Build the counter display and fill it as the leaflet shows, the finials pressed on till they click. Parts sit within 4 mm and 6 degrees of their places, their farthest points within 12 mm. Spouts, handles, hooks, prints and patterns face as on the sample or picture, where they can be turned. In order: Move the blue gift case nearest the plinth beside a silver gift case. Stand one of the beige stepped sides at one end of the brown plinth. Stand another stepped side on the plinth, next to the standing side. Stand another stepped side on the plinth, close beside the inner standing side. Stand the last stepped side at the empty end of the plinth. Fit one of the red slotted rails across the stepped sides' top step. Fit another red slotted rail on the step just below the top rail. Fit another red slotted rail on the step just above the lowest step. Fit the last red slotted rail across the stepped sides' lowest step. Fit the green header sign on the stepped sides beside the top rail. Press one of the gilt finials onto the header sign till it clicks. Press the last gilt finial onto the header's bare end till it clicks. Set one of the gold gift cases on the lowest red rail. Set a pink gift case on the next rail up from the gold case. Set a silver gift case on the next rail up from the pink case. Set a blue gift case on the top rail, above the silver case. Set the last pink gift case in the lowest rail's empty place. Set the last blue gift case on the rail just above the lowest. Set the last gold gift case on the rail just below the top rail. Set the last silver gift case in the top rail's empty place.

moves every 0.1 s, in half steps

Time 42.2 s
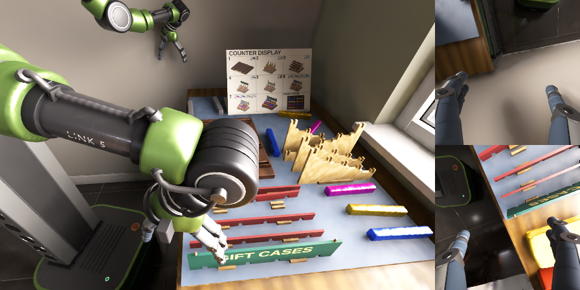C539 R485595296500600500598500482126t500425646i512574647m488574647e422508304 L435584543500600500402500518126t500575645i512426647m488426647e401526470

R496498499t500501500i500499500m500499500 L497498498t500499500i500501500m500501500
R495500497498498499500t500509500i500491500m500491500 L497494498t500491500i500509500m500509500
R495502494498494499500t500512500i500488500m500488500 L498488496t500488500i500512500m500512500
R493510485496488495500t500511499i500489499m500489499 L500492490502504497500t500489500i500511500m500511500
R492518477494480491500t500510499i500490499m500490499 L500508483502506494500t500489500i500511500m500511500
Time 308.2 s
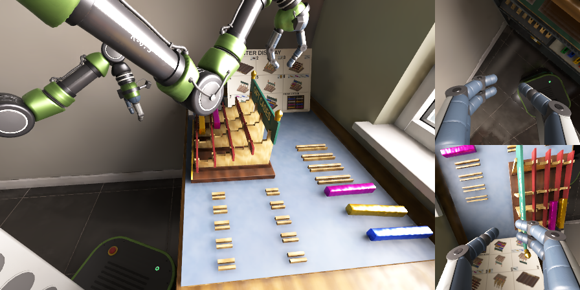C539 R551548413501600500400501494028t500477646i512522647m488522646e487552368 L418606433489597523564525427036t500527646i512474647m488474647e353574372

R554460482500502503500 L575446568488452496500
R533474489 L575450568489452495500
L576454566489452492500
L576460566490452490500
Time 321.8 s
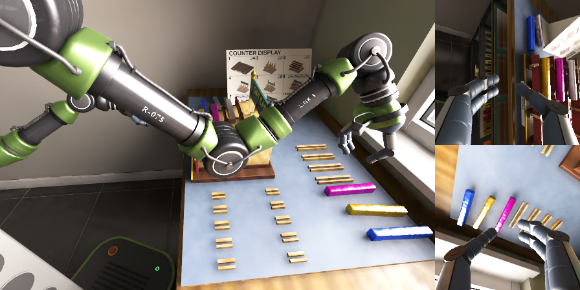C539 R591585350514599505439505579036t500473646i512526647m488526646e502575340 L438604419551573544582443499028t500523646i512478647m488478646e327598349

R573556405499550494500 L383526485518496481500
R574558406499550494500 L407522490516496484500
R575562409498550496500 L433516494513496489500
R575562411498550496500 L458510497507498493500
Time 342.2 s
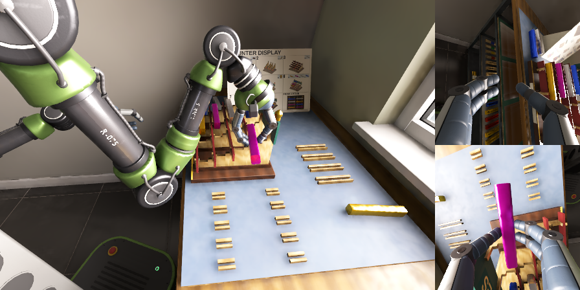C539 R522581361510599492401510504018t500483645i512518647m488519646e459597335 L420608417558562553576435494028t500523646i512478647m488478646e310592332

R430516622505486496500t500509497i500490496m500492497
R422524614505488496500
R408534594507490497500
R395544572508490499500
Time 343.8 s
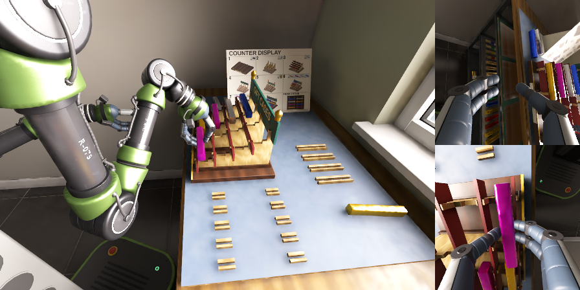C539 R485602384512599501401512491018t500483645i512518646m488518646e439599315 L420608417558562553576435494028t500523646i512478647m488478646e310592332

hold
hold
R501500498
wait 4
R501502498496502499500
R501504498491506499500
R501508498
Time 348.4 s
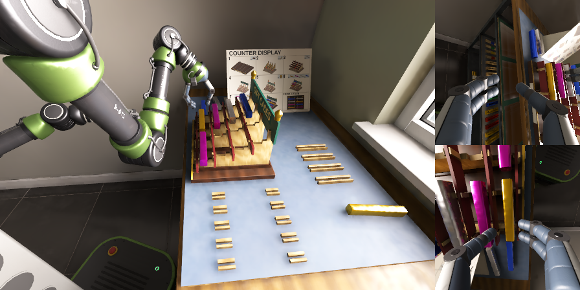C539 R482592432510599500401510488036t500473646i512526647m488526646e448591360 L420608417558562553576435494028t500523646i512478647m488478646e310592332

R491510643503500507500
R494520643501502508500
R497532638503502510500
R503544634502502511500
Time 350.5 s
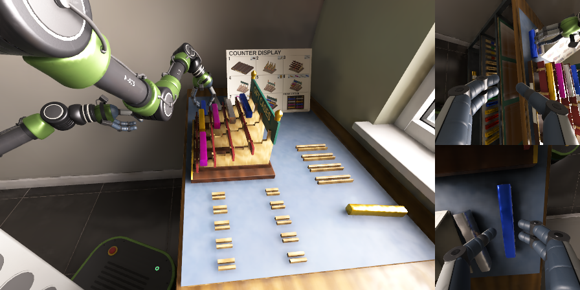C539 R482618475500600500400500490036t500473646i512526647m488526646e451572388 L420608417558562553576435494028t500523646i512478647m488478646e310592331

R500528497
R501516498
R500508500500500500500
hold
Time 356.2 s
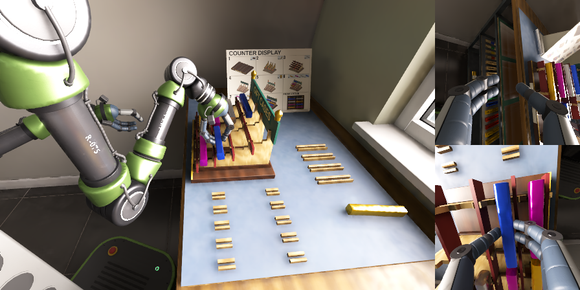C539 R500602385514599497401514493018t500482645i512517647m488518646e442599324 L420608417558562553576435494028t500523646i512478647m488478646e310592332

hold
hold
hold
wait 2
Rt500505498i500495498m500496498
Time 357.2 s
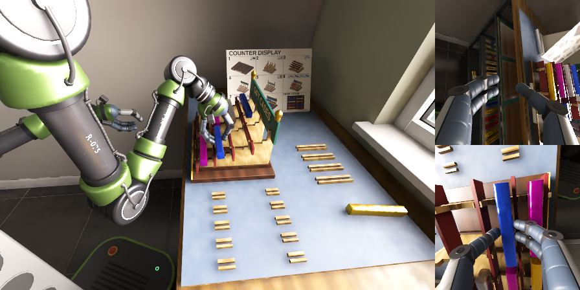C539 R500601385514599497401514493022t500480645i512519647m488520646e443599324 L420608417558562553576435494028t500523646i512478647m488478646e310592332

hold
Ri500502500m500501500
Rm500499500
R498494499m500499500
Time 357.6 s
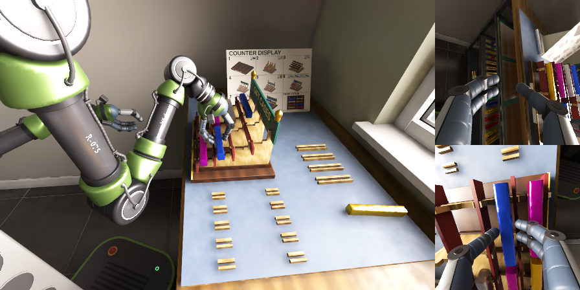C539 R500601385514599497401514493027t500478646i512521647m488522646e443599324 L420608417558562553576435494028t500523646i512478647m488478646e310592332

R498484499
R499472494500502500500
R506460487502506501500
R520454472502512501500m500501500
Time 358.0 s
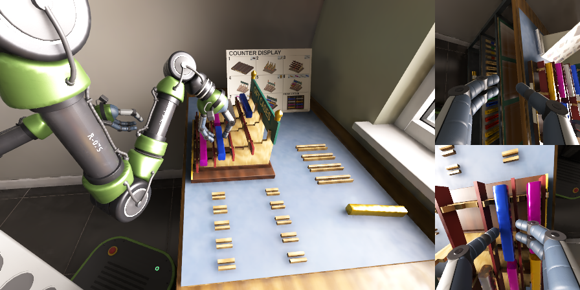C539 R500598385514599497401514494027t500478646i512522647m488521646e444599326 L420608417558562553576435494028t500523646i512478647m488478646e310592332

R541452456503520500500
R561456438504528501500t500499500
R578460421504536501500
R590464412506542499500t500495500i500504500m500505501
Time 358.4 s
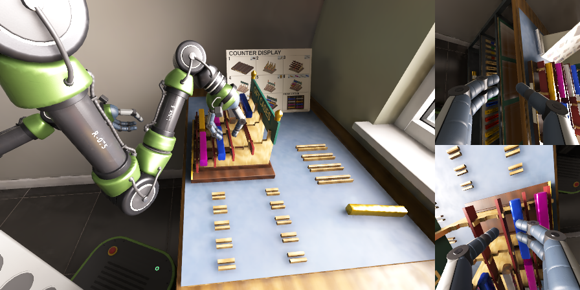C539 R509590376513599497401513508028t500477646i512522647m488522646e448599331 L420608417558562553576435494028t500523646i512478647m488478646e310592332

R598468408506546499500t500496500
R602472408506548499500m500504500
R604474409506548499500
R606478413506548499500
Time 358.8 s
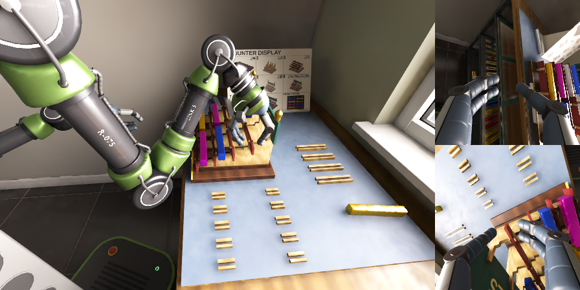C539 R525585362512599498407512534036t500473646i512526647m488526647e457597334 L420608417558562553576435494028t500523646i512478647m488478646e310592332

R608482417503548500500
R609488423503550500500
R610492431503550500500
R610498438504550498500
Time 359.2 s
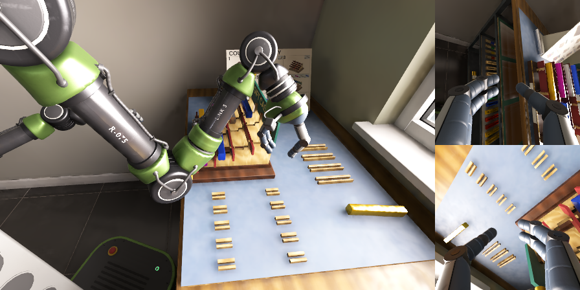C539 R543583350511599497419510558036t500473646i512526647m488526646e471593336 L420608417558562553576435494028t500523646i512478647m488478646e310592332

R612502447506548499500
R611508451506548499500
R613516458506548499500
R614522464507548497500
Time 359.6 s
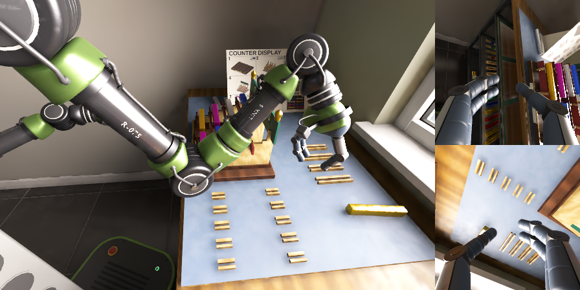C539 R562585342509600497438508578036t500473646i512526647m488526646e484588337 L420608417558562553576435494028t500523646i512478647m488478646e310592332

R615530469507548497500
R615536474506548495500
R615542476507548493500
R617546480507548493500
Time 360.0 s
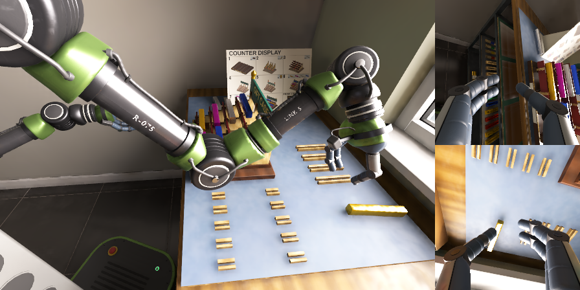C539 R581591338510599498461505592036t500473646i512526647m488526646e497580336 L420608417558562553576435494028t500523646i512478647m488478646e310592332

R619550484509546491500
R617554487509546491500
R611558488507544490500
R600558490507540490500
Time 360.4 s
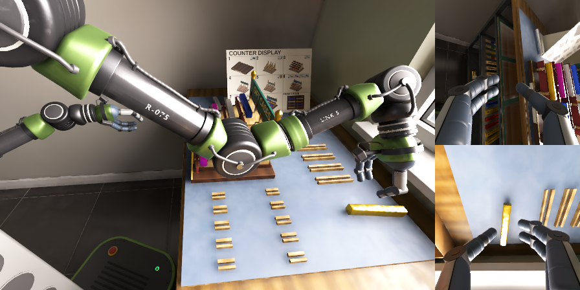C539 R601600336513599500487502599036t500473646i512526647m488526646e510569336 L420608417558562553576435494028t500523646i512478647m488478646e310592331

R582556492504532491500
R557550496503522492500
R533542499
R513530499502506497500
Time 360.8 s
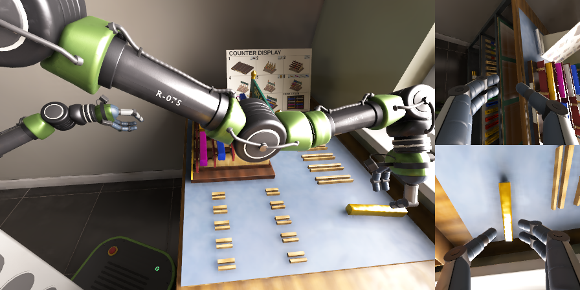C539 R612608335516599499501501600036t500473646i512526647m488526646e518558337 L420608417558562553576435494028t500523646i512478647m488478646e310592331

R503516500
hold
hold
R497500500
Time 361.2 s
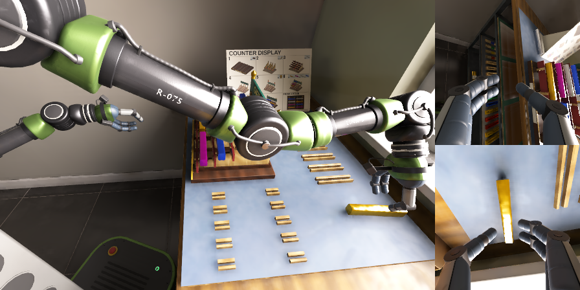C539 R613611335517598500503500600036t500473646i512526647m488526646e519557337 L420608417558562553576435494028t500523646i512478647m488478646e310592331

hold
hold
R497502498
R497510498
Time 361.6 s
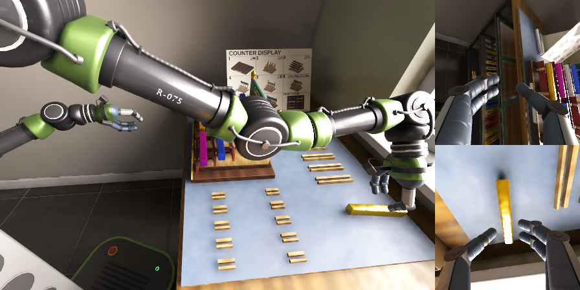C539 R613611335517598500503500600036t500473646i512526647m488526646e519557337 L420608417558562553576435494028t500523646i512478647m488478646e310592331

R495524497
R494536498
R494542498500502500500
R496542499
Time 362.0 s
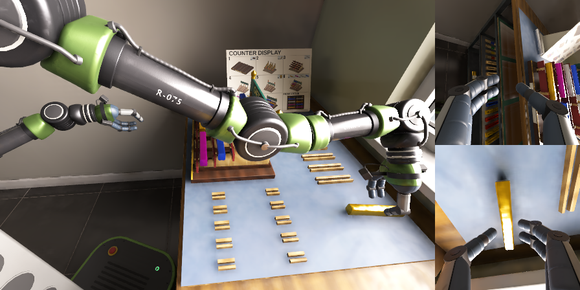C539 R613616335517599500503500600036t500473646i512526647m488526646e518558336 L420608417558562553576435494028t500523646i512478647m488478646e310592331

R497536498
R497528498
R498516499
hold
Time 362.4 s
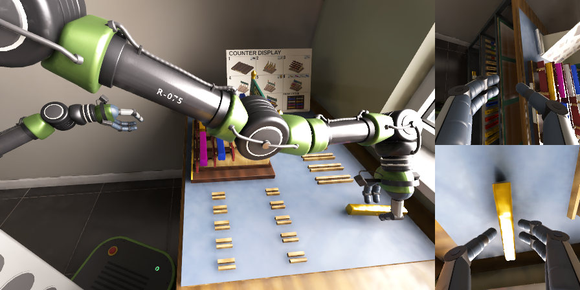C539 R612622335517599500504500600036t500473646i512526647m488526646e519557337 L420608417558562553576435494028t500523646i512478647m488478646e310592331

hold
Rt500504500i500496500m500497500
Rt500505500i500494500m500495500
Rt500505500i500494500
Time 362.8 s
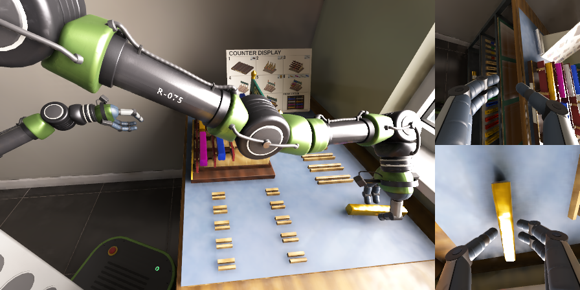C539 R613622335517599500504500600033t500475646i512524647m488525646e519557337 L420608417558562553576435494028t500523646i512478647m488478646e310592331

Rt500505500i500494500m500495500
Rt500505500i500494500m500495500
Rt500505500i500494500m500495500
Rt500500499i500499499m500495500
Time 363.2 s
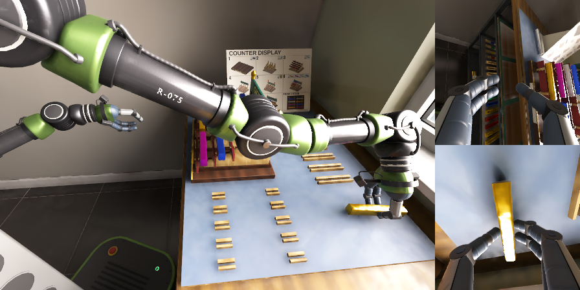C539 R613622335517598500504500600021t500480646i512518648m488519647e519557337 L420608417558562553576435494028t500523646i512478647m488478646e310592331

Rt500503499i500497499m500499500
Rt500507498i500494498m500497499
Rt500512496i500491497m500495498
Rt500512495i500489496m500492497
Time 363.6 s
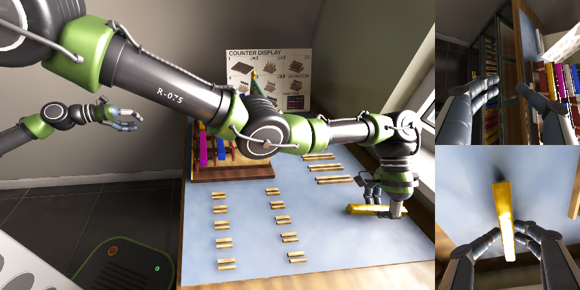C539 R613622335517598500504500600019t500481645i512518647m488518647e519557337 L420608417558562553576435494028t500523646i512478647m488478646e310592331

R496488499t500511496
R493476500500498500500
R478460499497494500500
R460448501495490504500
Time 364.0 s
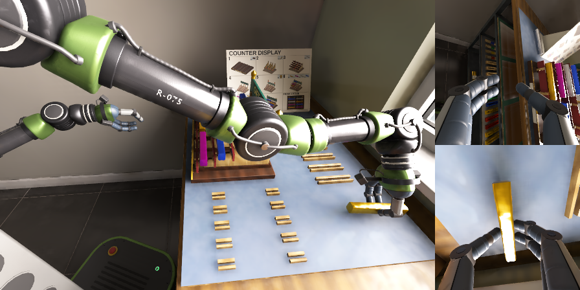C539 R612620335517598500503500600018t500482645i512517647m488518647e518559337 L420608417558562553576435494028t500523646i512478647m488478646e310592331

R432440503491482506500
R405438506488474506500
R381438506485468507500
R367440504484464508500
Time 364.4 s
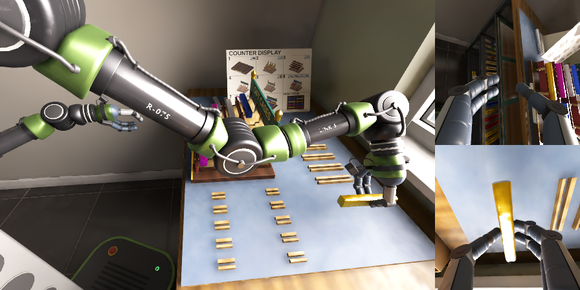C539 R599610335515599496490506599018t500482645i512517647m488518646e506572337 L420608417558562553576435494028t500523646i512478647m488478646e310592331

R361440502484462508500
R360442501481462509500
R361442499481460509500
R361444499483460507500
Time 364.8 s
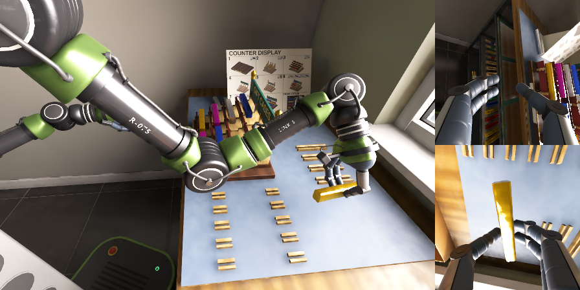C539 R577601336513599489469514594018t500482645i512517647m488518646e490585336 L420608417558562553576435494028t500523646i512478647m488478646e310592331

R360444501483458507500
R360446501483458507500
R360446503481456506500
R361446506481456506500
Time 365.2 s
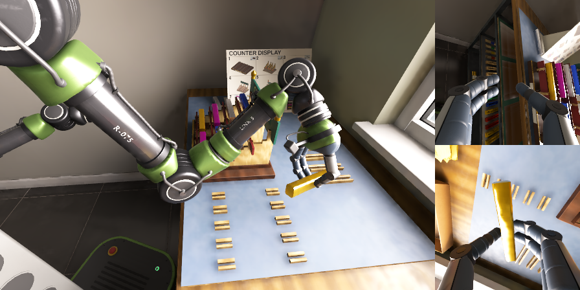C539 R555592336513598483447522582018t500482645i512517647m488518646e474593335 L420608417558562553576435494028t500523646i512478647m488478646e310592332

R365446514482454504500
R372448522484452506500
R386452536487450505500
R400456551488450506500
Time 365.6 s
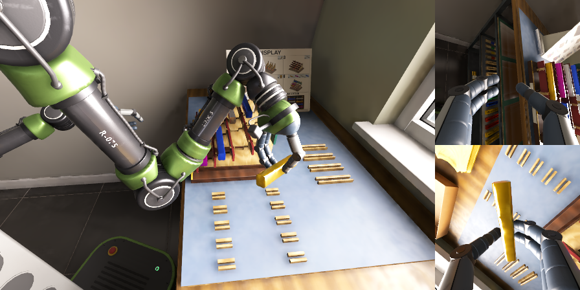C539 R537585338516596478430527566018t500482645i512517647m488518646e460597333 L420608417558562553576435494028t500523646i512478647m488478646e310592332

R419462570491450506500
R436468587495450507500
R453476601501450506500
R465486608505450506500
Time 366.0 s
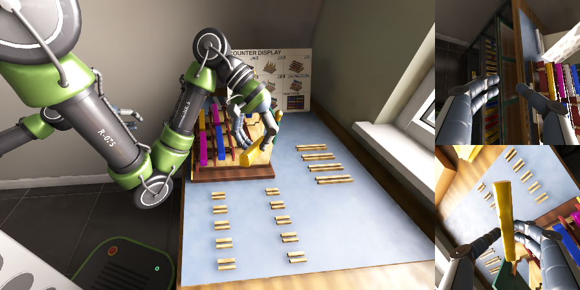C539 R523578351520596479412527540018t500482645i512517647m488518646e456597335 L420608417558562553576435494028t500523646i512478647m488478646e310592332

R474496609513452506500t500510497m500491497
R477506604517452507500
R480516594523454506500
R480524587525456506500
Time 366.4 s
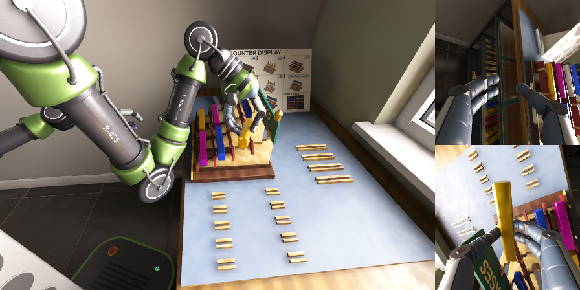C539 R519579369521597491404522516018t500482645i512517647m488518646e456597338 L420608417558562553576435494028t500523646i512478647m488478646e310592332

R482530578529458508500
R481536572530460509500
R484540560527464510500
R485544548523472509500
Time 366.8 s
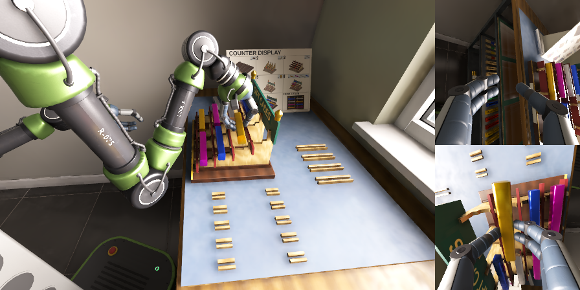C539 R516583380517598508401517499018t500482645i512517647m488518646e452598334 L420608417558562553576435494028t500523646i512478647m488478646e310592332

R491542530515482506500
R494538515510490503500
R497526505
hold
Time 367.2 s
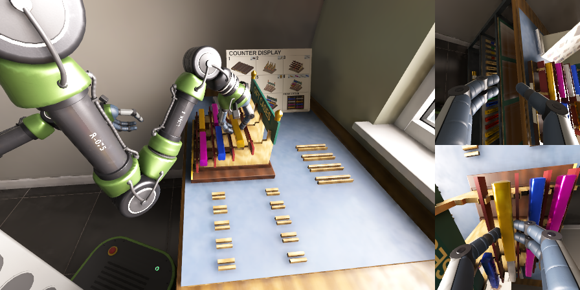C539 R514591386512598518402514490018t500482645i512517647m488518646e448599329 L420608417558562553576435494028t500523646i512478647m488478646e310592332

hold
R498500499
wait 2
R498500499
R500502500500502500500
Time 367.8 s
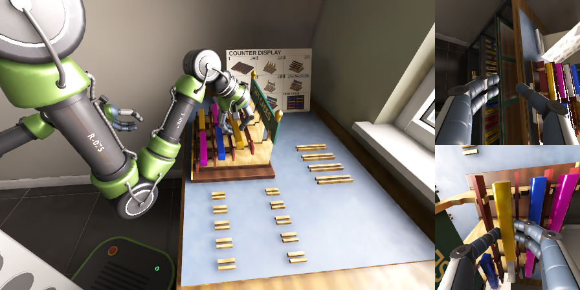C539 R514591386512598518402514490018t500482645i512517647m488518646e448599328 L420608417558562553576435494028t500523646i512478647m488478646e310592332

R500506500498504499500
R500508500
R498512499
R498512499
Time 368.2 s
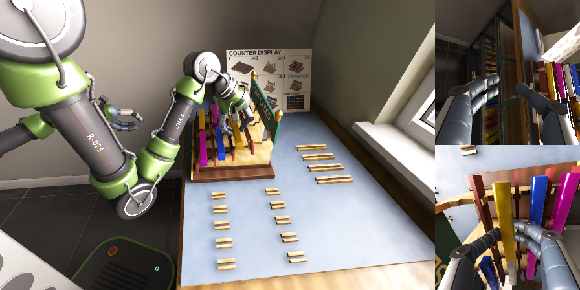C539 R514593386513598517401514491018t500482645i512517647m488518646e447599328 L420608417558562553576435494028t500523646i512478647m488478646e310592332

R498514499
R498514499
R498514499
R498514499
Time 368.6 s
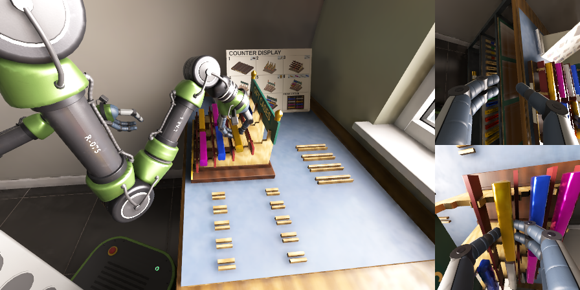C539 R514596386513598517401514491018t500482645i512517647m488518646e446599326 L420608417558562553576435494028t500523646i512478647m488478646e310592332

R498512499
R500508497
R498498499
Ri500491498m500492497
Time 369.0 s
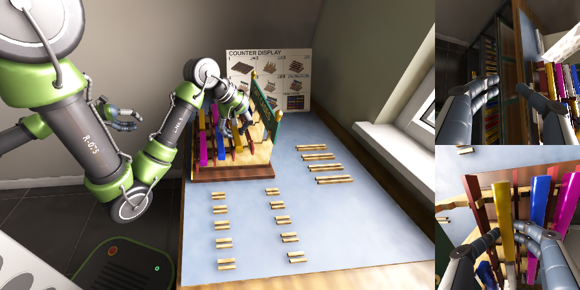C539 R514596386513598517401515492018t500481645i512516646m488517646e445599326 L420608417558562553576435494028t500523646i512478647m488478646e310592332

hold
hold
hold
hold
Rt500507498i500494498m500494498
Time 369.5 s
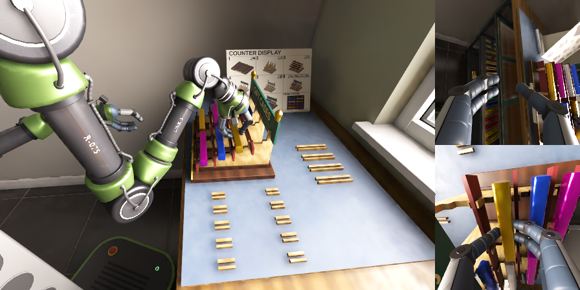C539 R514596386513598517401515491018t500481645i512517647m488517646e445599326 L420608417558562553576435494028t500523646i512478647m488478646e310592332

R500500497t500502500i500499500m500499500
Rt500499500i500501500m500501500
Rt500498500i500503500m500503500
Rt500497499i500504500m500504500
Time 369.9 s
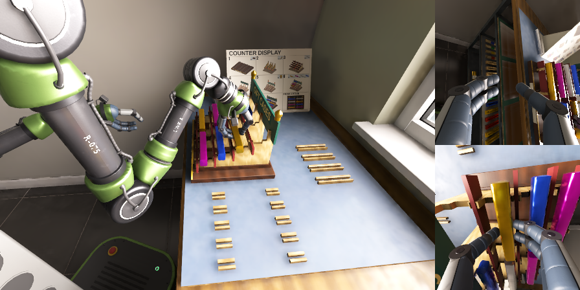C539 R514596386513598517401515491022t500479646i512517647m488518646e445599326 L420608417558562553576435494028t500523646i512478647m488478646e310592332

Ri500504500
hold
Ri500504501
R498496499i500504501
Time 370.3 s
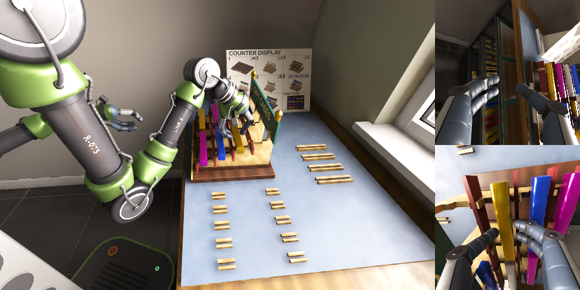C539 R514596386513598517401515491026t500477645i512519646m488522647e445599326 L420608417558562553576435494028t500523646i512478647m488478646e310592332

R497486498i500505501
R493476500
R487464511i500501500
R479460529
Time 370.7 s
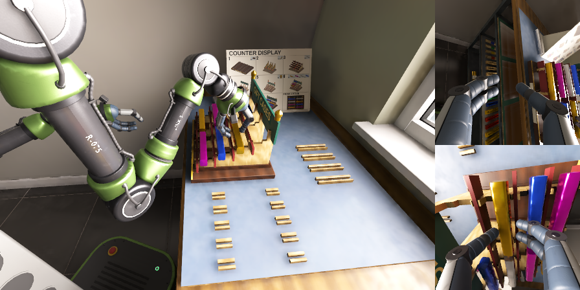C539 R514593386513598517401515491029t500477645i512523647m488522647e446599327 L420608417558562553576435494028t500523646i512478647m488478646e310592332

R467462560498498499500
R457470587497496498500
R451480610494494498500
R449488621t500496500i500503499m500504500
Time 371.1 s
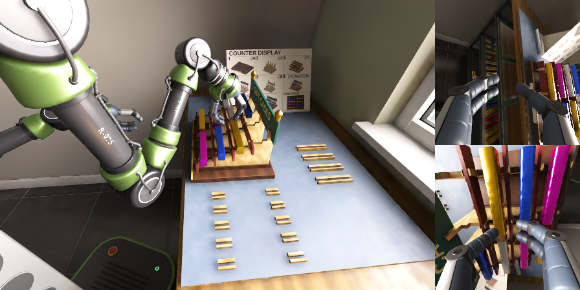C539 R508588398514598516402516490028t500477645i512523647m488522647e451598336 L420608417558562553576435494028t500523646i512478647m488478646e310592332

R447494627496494499500
R446498628497494498500i500503500
R447504629497494498500m500502500
R448508628497494498500
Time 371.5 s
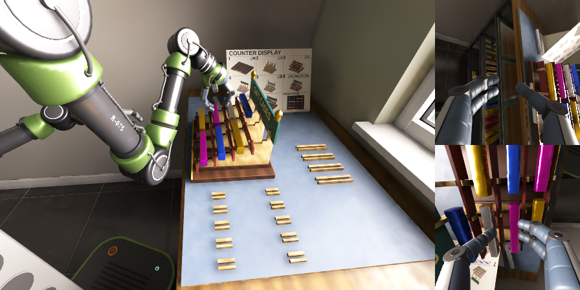C539 R499588419514598513402516486036t500473645i512526647m488525647e452594350 L420608417558562553576435494028t500523646i512478647m488478646e310592332

R450514629497494498500
R451518627496494499500
R453524628496496499500
R454528627496496499500
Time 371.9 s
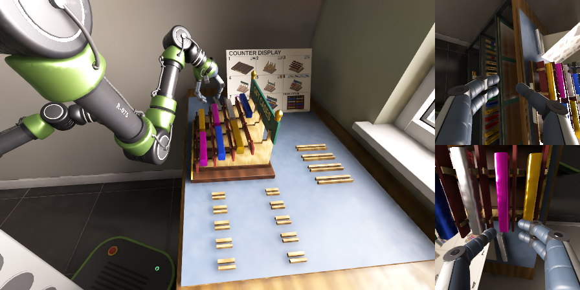C539 R492590438515598511403517483036t500473645i512526647m488526647e451589363 L420608417558562553576435494028t500523646i512478647m488478646e310592332

R457532626497496498500
R462536625497494498500
R468540627497494498500
R481544627497494498500
